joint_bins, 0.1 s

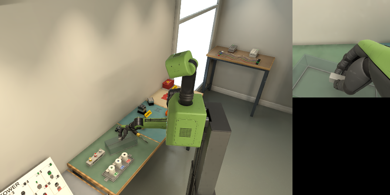R joints -14 28 109 -59 80, 444 -329 83, 34 25 -91, 56 -83 -2, 9, tips 15 33 124, 23 56 125, 7 57 125, -11 43 56. Torso joints 874. Base. Camera 173 890 1219, 6 -84 -53, -100 -8 2

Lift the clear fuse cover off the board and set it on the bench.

128 128 128 128 128 0 126 118 131 129 134 131 128 133 130 128 128 128 128 128 128 128
